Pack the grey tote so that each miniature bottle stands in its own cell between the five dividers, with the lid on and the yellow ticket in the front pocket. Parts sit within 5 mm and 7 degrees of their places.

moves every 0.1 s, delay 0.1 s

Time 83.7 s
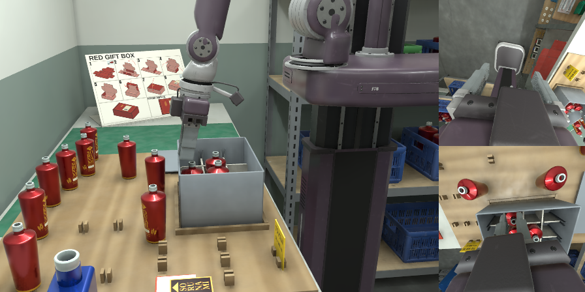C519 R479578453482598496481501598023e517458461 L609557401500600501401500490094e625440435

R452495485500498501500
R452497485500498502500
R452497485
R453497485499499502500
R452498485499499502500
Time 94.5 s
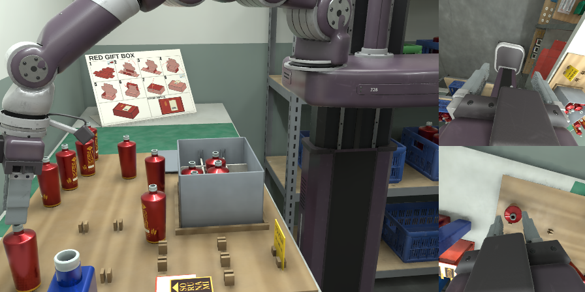C519 R419580389479597487450501587042e484491429 L609557401500600501401501490094e625440435

R501514501
R501509501
hold
hold
hold
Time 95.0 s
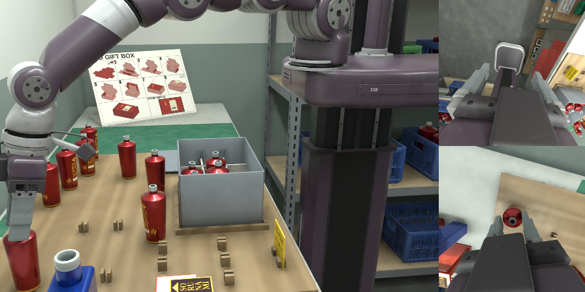C519 R419586389479597487450501587042e483496428 L609557401500600501401501490094e625440435

R501499502500499500460
R501499501500499500460
R501498501500500500468
R501498501
hold
hold
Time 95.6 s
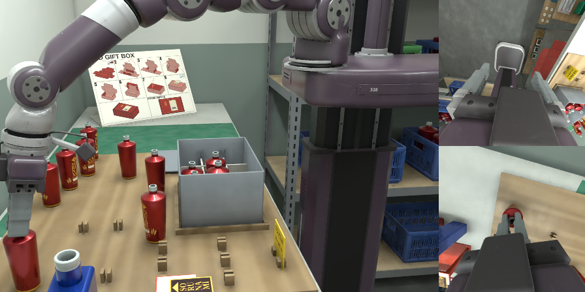C519 R419586390479597487450501586015e483497428 L609557401501600501401501490094e625440435

R501495501
R502486502
R505475504
R512464508
R519457513
R528457518
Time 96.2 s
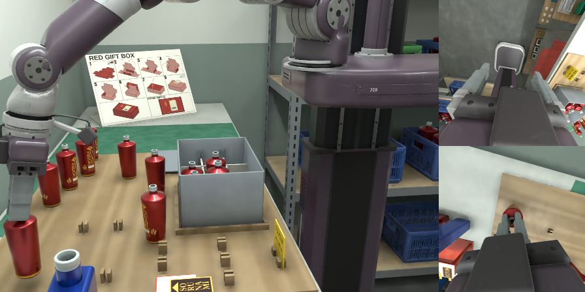C519 R422575391478597487450501586015e487481430 L609557401501600501401501490094e625440435

R534463522
R538470525501501499500
R540476527
R542480528
R544483528
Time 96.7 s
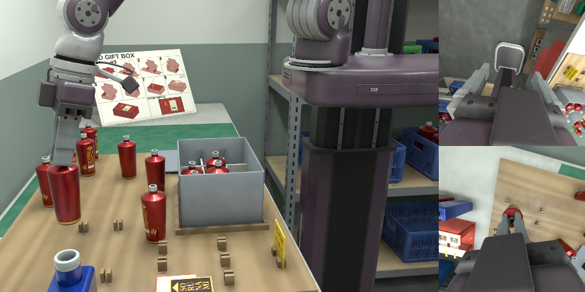C519 R440559403478597487451500587015e500457439 L609557401501600501401501490094e625440435

R545486528500501499500
R545488529
R544490529
R544492529501501499500
R545493529
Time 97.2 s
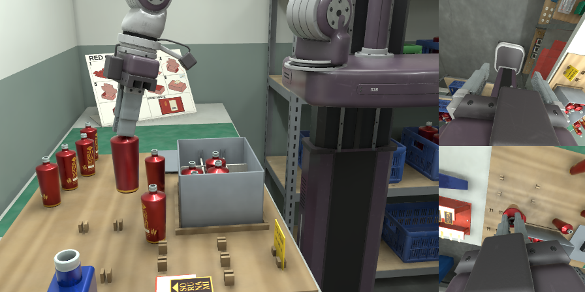C519 R460553416478597487451501587015e513445446 L609557401501600501401501490094e625440435

R546494529501501499500
R546495530
R546496530500502499500
R546498530e526487516 Le500500500
R544498528501502499500e524488514
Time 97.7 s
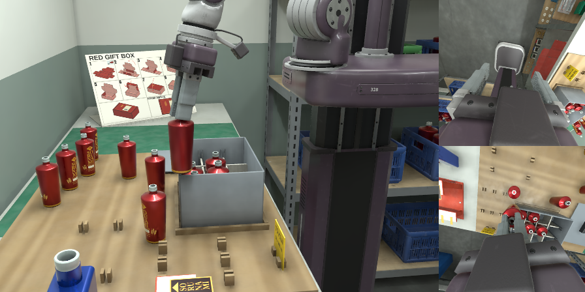C519 R486551433477597487454501589015e532435458 L609557401501600501401501490094e625440435

R536499524e522492512
R527500518500501499500e518496510
R516500510500501499500e510499505
R506499504e504500501
Re500500500
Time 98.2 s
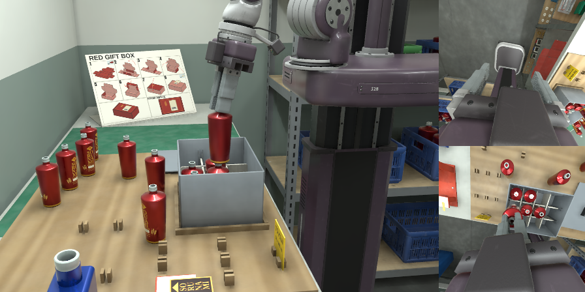C519 R499551442477597488456501590015e540433462 L609557401501600501401501490094e625440435

hold
hold
hold
R501509501
R501521501e484515492 Le500500501
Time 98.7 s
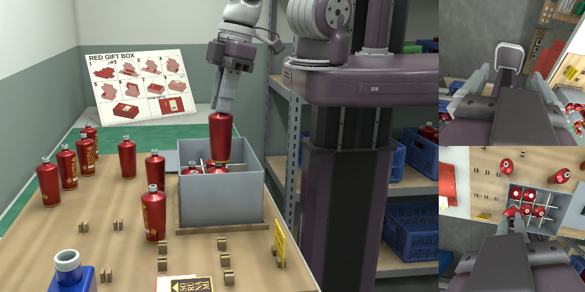C519 R499551442478597489456501590015e540433462 L609557401501600501401501490094e625440435

R500534500e481526490 Le501500501
R501541500e467530484
R502545500e452532476
R502544500e451535476
R502539501e464535482 Le500501500
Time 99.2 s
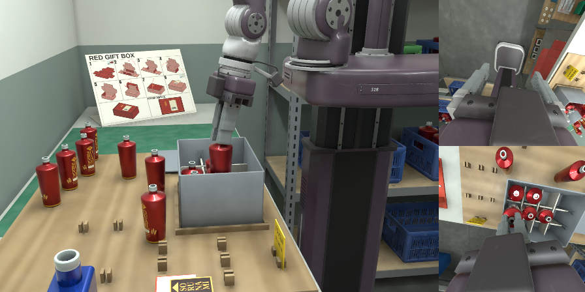C519 R499569442478597489456500590015e524445454 L609557401500600500401500490094e625440435

R502531501
R503521501
R503514502
R502506501
hold
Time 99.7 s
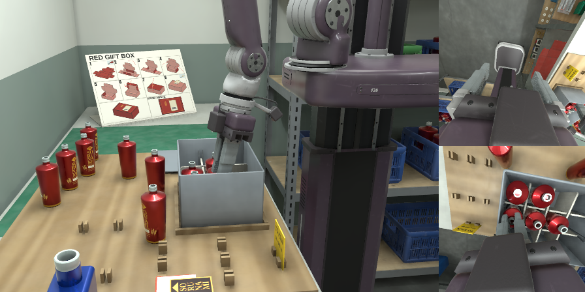C519 R499585442478597489456500590015e511460448 L609557401500600500401500490094e625440435

R501499501
hold
hold
hold
R501499501500500500514
R501499501500500500507
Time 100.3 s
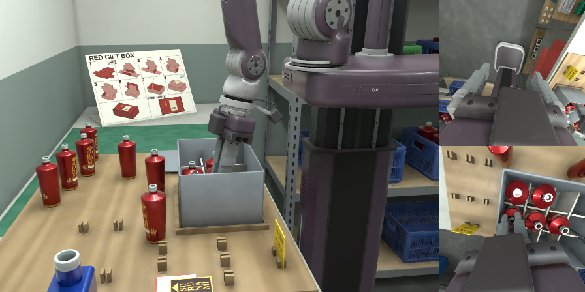C519 R499586442478597489456500590015e510460448 L609557401500600501401501490094e625441435

hold
hold
R500493500
R498481501
R486477504500504500500
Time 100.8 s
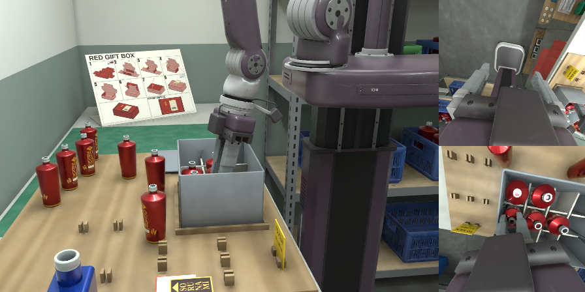C519 R499584442478597489456500590022e513457449 L609557401501600501401501490094e625441435

R467484509500510500500
R463492510500510500500e488495512
R478496506500506500500e482497502 Le499499499
Re480497495 Le500500500
Re481499493 Le500501501
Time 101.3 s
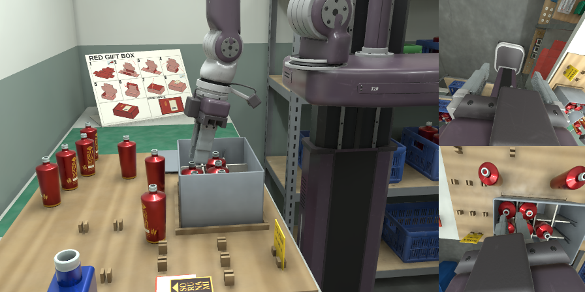C519 R487578445477597491467501594022e507453452 L609557401501600501401501490094e625440435

Re482500493 Le500500501
Re483501494 Le500500500
Re484501494 Le500500500
R498500501500500500520e486501496 Le500500500
R481499505500504500500e490500505
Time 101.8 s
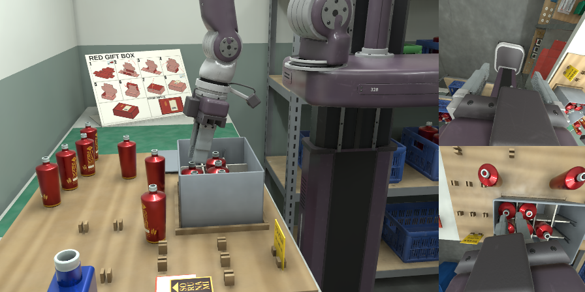C519 R487578445477597491467500594022e499452449 L609557401500600500401500490094e625440435

R460497511500509500500e492499514
R449496514500510500500e491501518
R446497514500509500500e489503516
R445497514500508501500e488507513
R447497513500507501500e487510511
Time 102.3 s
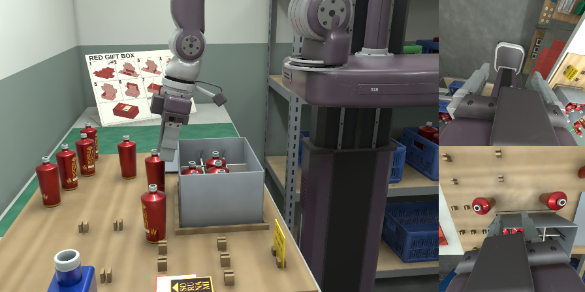C519 R467577449477597494479501598042e494453456 L609557401500600500401500490094e625440435

R460497510500505501500e486506507 Le499500500
R474497509501503501500e489505504
R482498507501503501500e495504503
R484497504500502501500e497504503
R485497503499501500500e496505503
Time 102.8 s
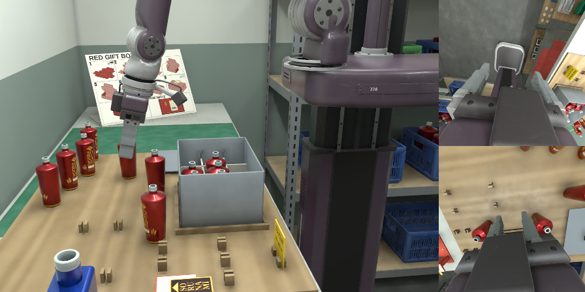C519 R448577454476597497487500599042e489456459 L609557401500600500401501490094e625440435

R485498505499501500500
R482499506499502500500
R469499508500503501500
R455499511500503500500
R448499513500504500500
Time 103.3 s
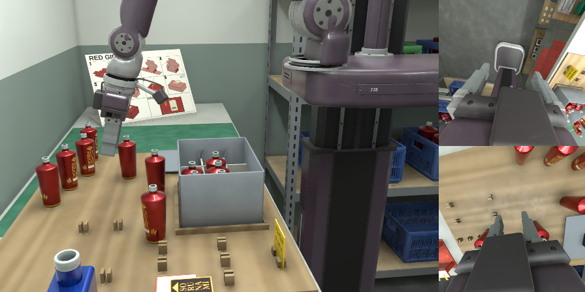C519 R435576457476597497491501600042e484462462 L609557401500600500401500490094e625440435

R446498514500504501500
R446498514501504501500
R448498513501503501500
R457499511500502501500
R468499508500502502500
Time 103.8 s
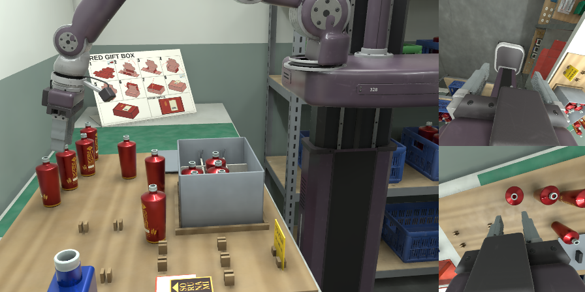C519 R407576463477597499497501600042e475480466 L609557401500600500401500490094e625440435

R483499505
R495499502
hold
hold
R501499500500500500500
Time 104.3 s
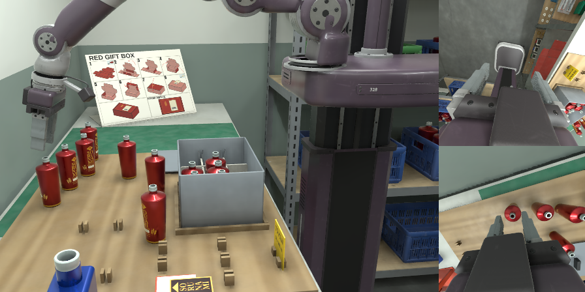C519 R400576465475597499499501600042e474484467 L609557401500600500401500490094e625440435

hold
hold
hold
hold
hold
R501507500
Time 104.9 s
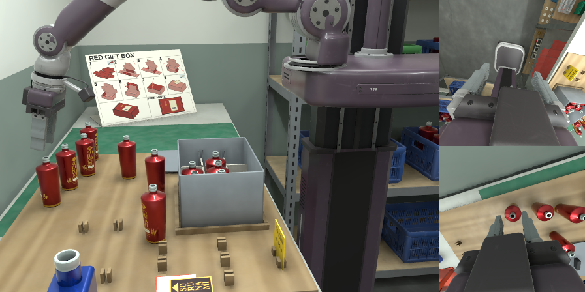C519 R400576465475597499499501600042e474484467 L609557401500600500401501490094e625440435

R501516500
R501520500
R501519500
R502514500
R502508501
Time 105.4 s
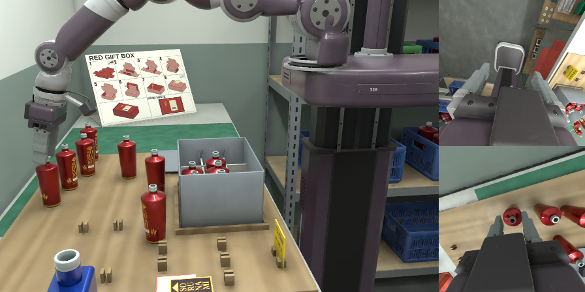C519 R400586464476597499499501600042e472491466 L609557401501600500401501490094e625440435

R501503501
hold
hold
R502499500500500500460
R502499500500500500460
R501498500500500500460
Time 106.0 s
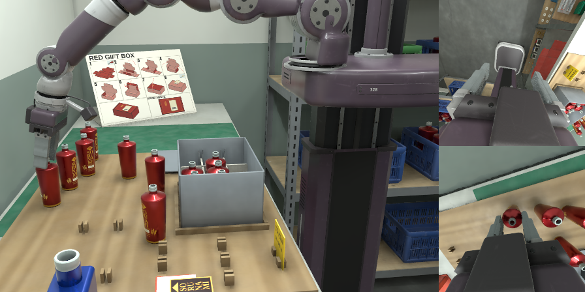C519 R400587465475597499499501600042e472492467 L609557401501600500401501490094e625440435

R501498500500500500485
hold
hold
R501495501
R503484501
R506472501
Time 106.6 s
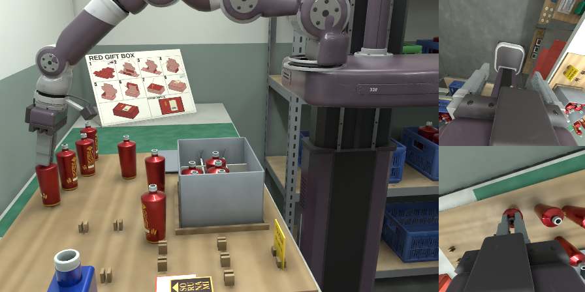C519 R400584465476597499499500600015e472490467 L609557401501600500401501490094e625440435

R515459501
R525452501
R536454502
R544461502
R550469502
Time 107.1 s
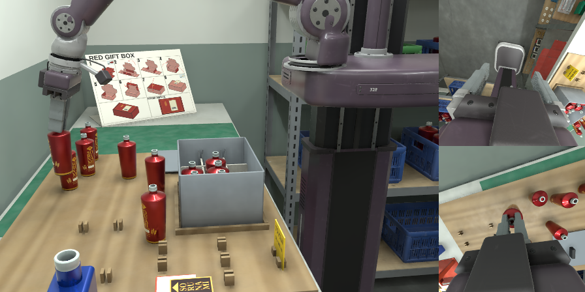C519 R412565465474597499499500600015e480469467 L609557401501600501401501490094e625440435

R553475503
R555480503500501499500
R557484503
R558487502
R558489502
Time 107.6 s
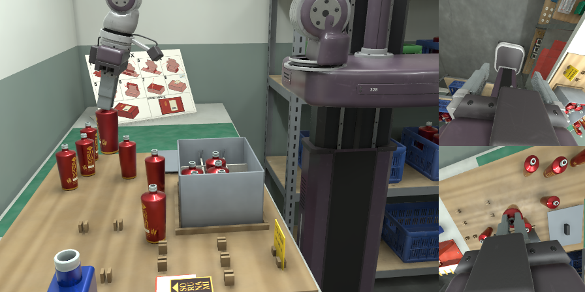C519 R443554467474597500500500600015e501443467 L609557401501600501401501490094e625440435

R558492503
R559494503500501499500
R559495503
R557496503500501499500
R549498503e531492501 Le500500499
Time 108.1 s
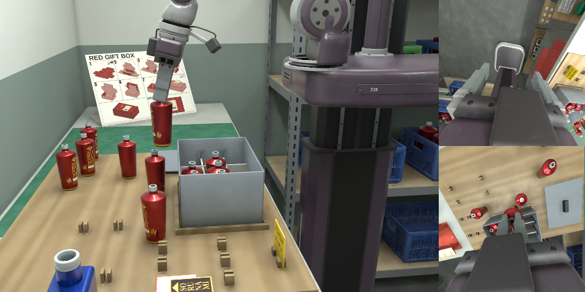C519 R470551468474597500501500600015e516434468 L609557401501600501401501490094e625440435

R537499502500501498500e527497501 Le500501500
R521500501e516499500
R508499501
hold
R500499501
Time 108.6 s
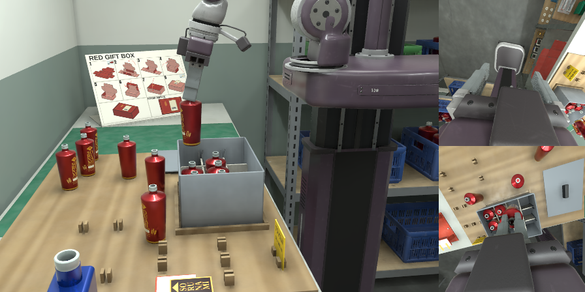C519 R483551468476597500502500600015e526432468 L609557401500600500401501490094e625441435

hold
hold
hold
hold
R500510500e493508500 Le500500499
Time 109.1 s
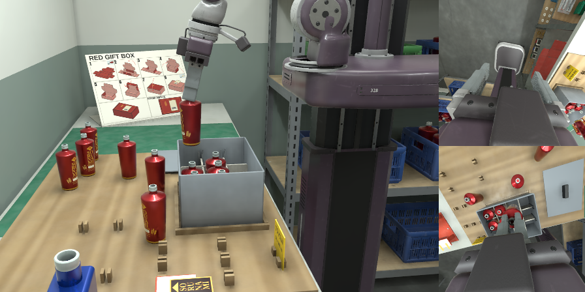C519 R482551468476597500502500600015e526432468 L609557401500600500401501490094e625441435

R500521500499500501500e489518501 Le500500499
R500531500e493529501 Le500500499
R501537500e499538501 Le500500499
R503543500e501544501 Le500500499
R503544501e502545501 Le500500499
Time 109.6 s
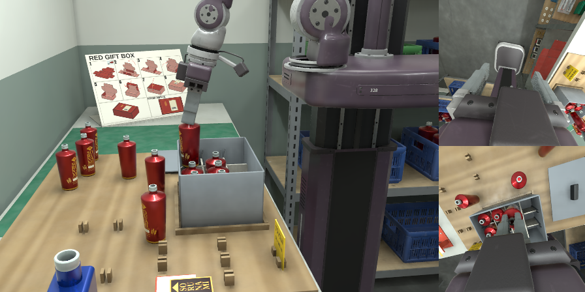C519 R482566468475597500502500600015e523444468 L609557401501600500401501490094e625441435

R502539501e502541500 Le500499499
R502532500e502534500 Le499500499
R502523500e502525500 Le501500499
R502515500e502517500 Le500500500
R502507501e501509500
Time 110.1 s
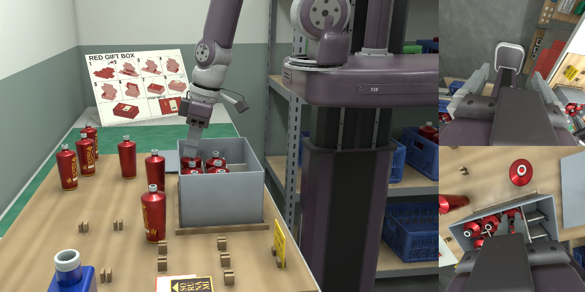C519 R482584468475597500502501600015e523463468 L609557401501600501401501490094e625440435

Re500503500
R501499501500500500500
R501499500
hold
hold
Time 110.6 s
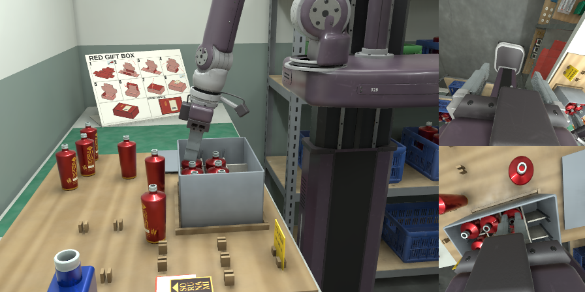C519 R482586468475597500502501600015e523465468 L609557401501600500401501490094e625440435

R501499501500500500514
R501499501500500500507
hold
hold
R501499500
R501491500
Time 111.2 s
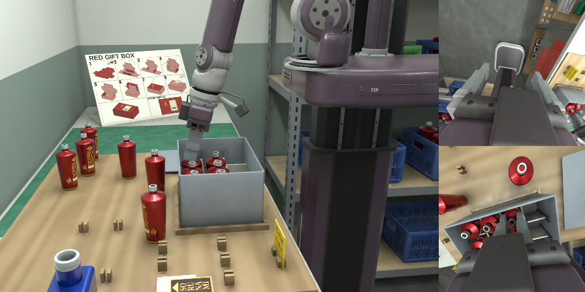C519 R482586469476597500502501600022e522465468 L609557401501600500401501490094e625440435

R501481500
R501476501
R501477501
R500483500
hold
